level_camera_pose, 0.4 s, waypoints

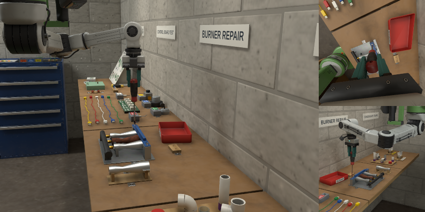R -109 236 1385, 0 100 0, 100 0 7, 31. Base. Camera 481, 0 23 97, 100 -1 0
R473559596500600500600500507031 B500500500

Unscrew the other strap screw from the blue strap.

R473560596500600500570500428000
